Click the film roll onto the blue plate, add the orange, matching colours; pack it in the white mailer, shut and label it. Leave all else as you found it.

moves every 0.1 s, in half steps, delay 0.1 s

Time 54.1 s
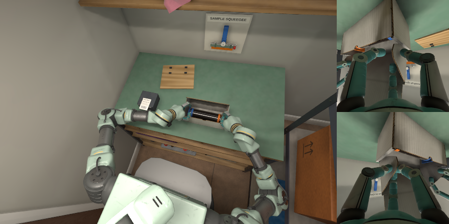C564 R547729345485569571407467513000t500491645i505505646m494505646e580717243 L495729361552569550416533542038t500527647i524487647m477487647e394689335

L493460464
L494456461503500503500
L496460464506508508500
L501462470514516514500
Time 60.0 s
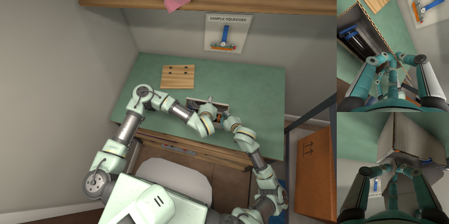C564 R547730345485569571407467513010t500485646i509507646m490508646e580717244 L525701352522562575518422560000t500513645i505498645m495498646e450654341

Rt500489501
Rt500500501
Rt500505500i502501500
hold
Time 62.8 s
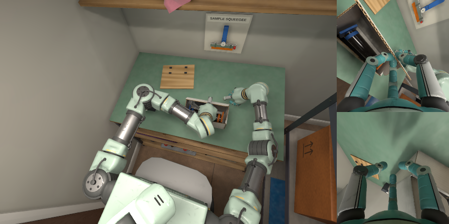C564 R557737379464587535461520410030t500477646i520512647m480512646e568689288 L524701351522562575517422559000t500513644i505498645m495498645e451653341

R402528526507476489500 L487540469519500495500t500471479e518542490
R420520510505486493500 L491546476525500492500m537520459e521552488
R446510495 L493548485529500491500e520558486
R467504486 L495550494532500492500e522562482
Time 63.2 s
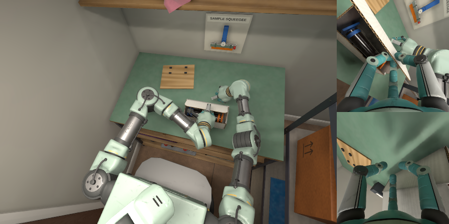C564 R540742385464588532479526406030t500477646i520512647m480512646e555688296 L523707346524553581515415551000t500512643i505499645m495499645e455658339

R483500483 L496548498534500490500t500473481e516568482
L497548503534498490500e515570480
L497544503534498490500
L498542504534500490500
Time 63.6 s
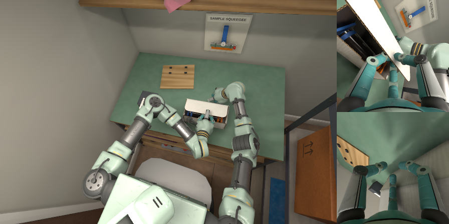C564 R536743383464588532480526406030t500477646i520512647m480512646e556692293 L523714345527535590510406533000t500511642i505499645m496499645e458669336

R499496496500498500500 L498536504529500491500
L497530503523500494500
L497520500515500496500
L497512500509500498500
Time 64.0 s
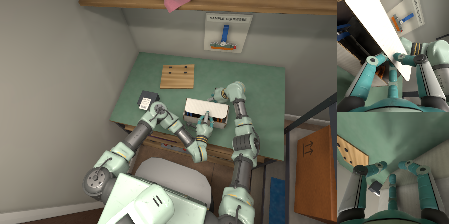C564 R536743383464588532481526405030t500477646i520512647m480511646e556692293 L523719346528516595504401515000t500510642i505498645m496498645e459680332

hold
hold
hold
R506478501 L498506501494498502500t500478485i467518465m533518465
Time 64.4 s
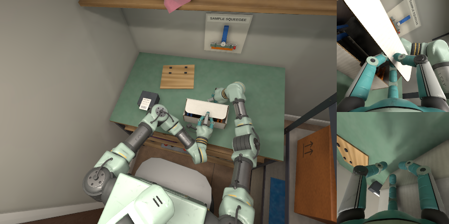C564 R536743383464588532481526405030t500477646i520512647m480511646e556692293 L523720346529511595503401510000t500510642i505498645m496498645e459683331

R511456501498500501500 L497510503t500491495i484508485m516508485
R520432496500502503500 L498512501491498502500t500509503i508494499m492494499
R524424488498504504500 L497512500491498502500t500515505i517489502m482489502
R529420479499506506500 L497510500490498503500t500517505i520489502m480488502
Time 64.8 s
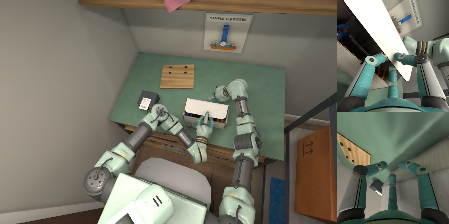C564 R537738383463588531480526405030t500477646i520512647m480512646e557689294 L523721346528513595504401512001t500512642i506497644m494497644e460682331

R531422469498508507500 L496508498t500513503i513492502m486492502
R532426460496508508500 L496508498493500504500t500507501i505497500m495497500
R530430454498508510500 L495508497493500504500i501500500
R529434447498508510500 L496508498493500504500t500499500
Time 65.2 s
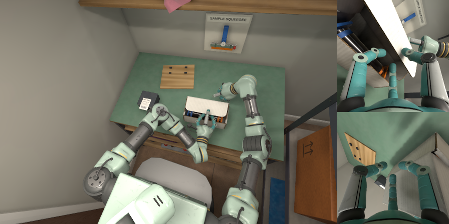C564 R543725379461586532475524406030t500477646i520512647m480512646e566687290 L523723346527517595505402517041t500532647i523487646m477486646e460681332

R525442443498508510500 L496508498493500501500t500496500
R517458442496508508500 L497508497493500501500t500494499
R508474447 L496508495493500501500t500493499
R501488463497502503500 L495508497493500504500t500492498
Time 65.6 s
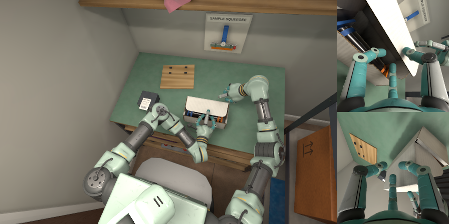C564 R548714370458585534469521407030t500477646i520512647m480512646e576687283 L523724346528521594506402520041t500533648i523487646m477487646e460680332

L495508497493500504500t500492498
L495506497493498504500t500492498e507482502
R496498498 L496504498491498502500t500493498
R495498494 L496504498491500502500t500493498
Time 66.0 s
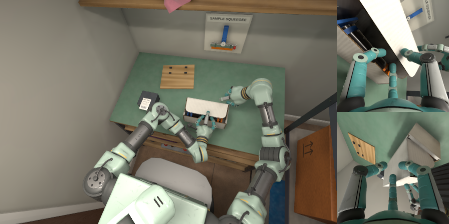C564 R549713365458585533468520407030t500477646i520512647m480512646e579687280 L523726346527525593507403524038t500528647i523487646m477487646e461679332

R494500489 L496504498490500503500t500494499
R492504484 L496506498487500503500
R492506481 L496508498483500504500
R493506482 L496512498477500506500t500497499
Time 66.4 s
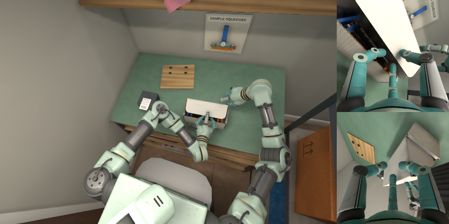C564 R548714364458585533468520407030t500477646i520512646m480512646e580688279 L523727345527530591509405529036t500524646i523487646m477487646e461676333

R494504484 L496512498471500509500
R494504487 L496512498469498510500t500500499
R494504487 L496512498468498511500t500501500
R494504487i501503501 L496512498469500510500
